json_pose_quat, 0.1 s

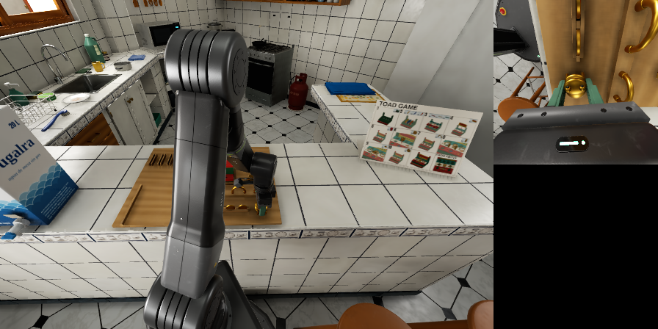R 259 -334 34, 0 0 -100, 90 -45 0, 38. Base. Head -32 42. Camera -99 -46 675, 63 -39 -67, -53 -85 0
{"arm": {"position": [0.259, -0.334, 0.034], "rotation": [0.001, -0.850, -0.527, 0.000], "gripper": 0.038}, "base": [0.000, 0.000, 0.000], "head": [-0.555, 0.734]}

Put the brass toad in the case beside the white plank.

{"arm": {"position": [0.261, -0.334, 0.043], "rotation": [0.001, -0.843, -0.538, 0.000], "gripper": 0.028}}
